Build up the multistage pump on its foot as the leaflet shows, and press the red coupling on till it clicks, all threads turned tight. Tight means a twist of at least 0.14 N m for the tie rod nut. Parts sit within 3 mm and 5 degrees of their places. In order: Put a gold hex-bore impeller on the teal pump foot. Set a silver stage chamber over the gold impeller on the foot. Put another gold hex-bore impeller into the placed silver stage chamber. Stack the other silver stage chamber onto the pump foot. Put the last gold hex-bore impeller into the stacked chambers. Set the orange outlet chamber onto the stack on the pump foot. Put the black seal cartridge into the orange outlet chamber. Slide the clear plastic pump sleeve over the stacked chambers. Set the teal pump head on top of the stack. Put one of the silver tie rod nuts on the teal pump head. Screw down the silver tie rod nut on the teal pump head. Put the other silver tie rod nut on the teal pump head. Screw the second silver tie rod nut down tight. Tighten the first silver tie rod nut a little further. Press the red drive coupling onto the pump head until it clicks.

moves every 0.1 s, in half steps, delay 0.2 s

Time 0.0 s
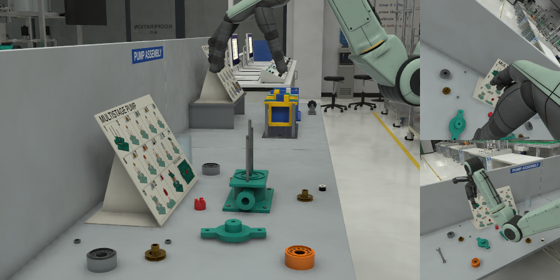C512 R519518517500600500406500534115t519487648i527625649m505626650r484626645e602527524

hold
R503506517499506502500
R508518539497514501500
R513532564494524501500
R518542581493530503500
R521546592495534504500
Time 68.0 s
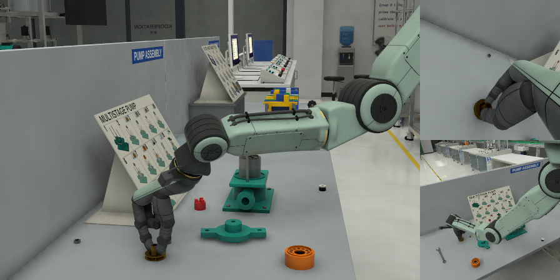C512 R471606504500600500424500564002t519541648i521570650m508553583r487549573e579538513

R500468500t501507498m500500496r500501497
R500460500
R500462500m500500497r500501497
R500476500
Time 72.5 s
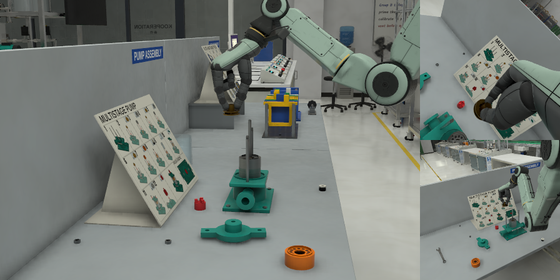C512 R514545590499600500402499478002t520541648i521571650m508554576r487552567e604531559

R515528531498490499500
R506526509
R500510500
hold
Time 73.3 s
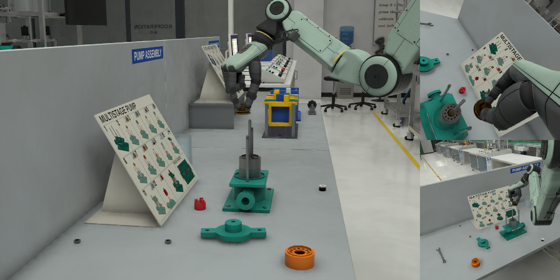C512 R521548604500600499407500464002t520541648i521571650m508554576r487552567e604528568

R514504461
R508506474
R504508486500500500500
R503512495
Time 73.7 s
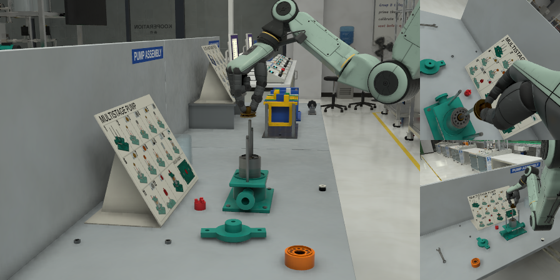C512 R525549596500600501407501464002t520541648i521571650m508554576r487552567e608532562

R501514498
R501510498
hold
hold
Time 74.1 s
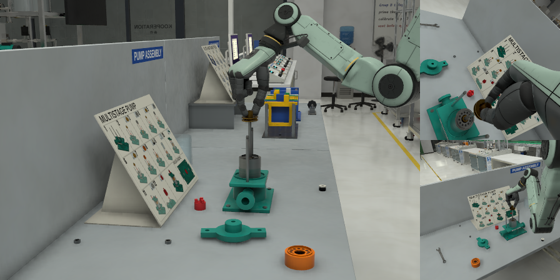C512 R525551594500600501407501464002t520541648i521571650m508554576r487552567e610533560

hold
R499518502496500499500
R499536502491500496500
R499542504483500494500
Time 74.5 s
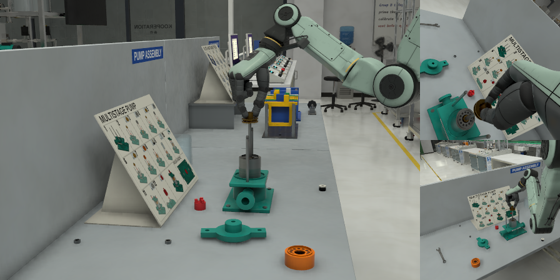C512 R525552594500600501407500464002t520541648i521571650m508554576r487552567e610533559

R498540506475500491500
R498540506472500489500
R498540506472502489500
R498532506477502492500
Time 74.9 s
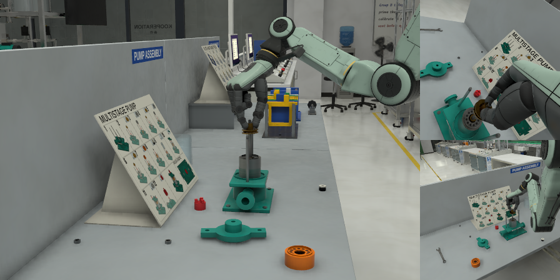C512 R525561594505599488407500463002t520541648i521571650m508554576r487552567e609532562

R501524503484500495500
R502518501492500497500
R500516500497500498500
R500516500
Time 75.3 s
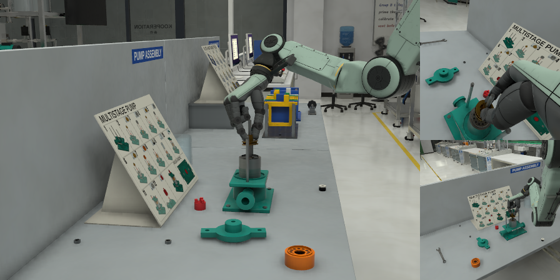C512 R525568594512595470407500464002t520541648i521571650m508554576r487552567e606528568

R500514500
R501510498
hold
hold
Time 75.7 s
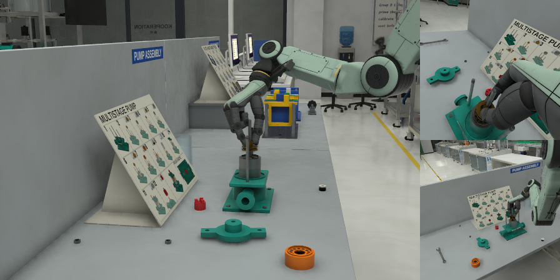C512 R525571594513594469407501464001t520541648i521570650m508554576r487552567e606528568

Rt500506499i501492498
hold
R500506500
R500516500
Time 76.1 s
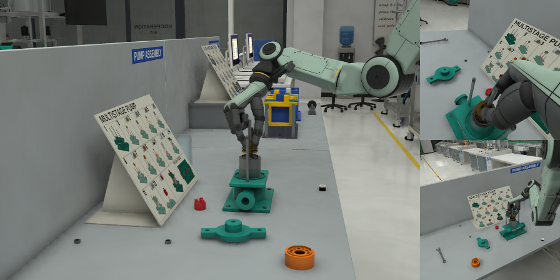C512 R525572594513594469407501464001t520542648i521570650m508554576r487552567e606528568

R500518500500498500500
R502516501
R502510501
hold
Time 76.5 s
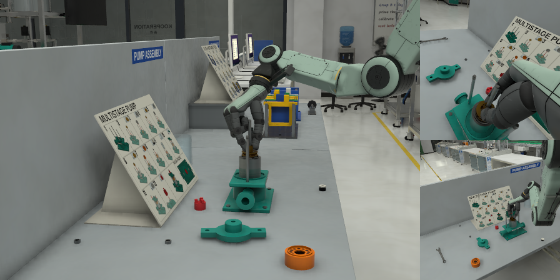C512 R525575594513594469407501463002t519541649i521570651m508554576r487552567e606528568

hold
Rt501503499i501496499
Rt500499500i500499500
Ri500501500
Rt500499500
Rt500499500i500501500
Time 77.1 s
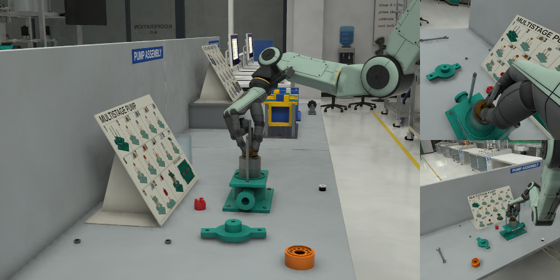C512 R525576594513594469407501463004t519540649i521572651m508554576r487552567e606528568

Rt500498500
Rt500494500i499505499m500500501r500500501
Rt500491500i499509499m500501504r500498505
Rt500494500i498509499m500500506r500499506
Rt500499500m500498509r500499506
Ri499501500m500498507r500499506
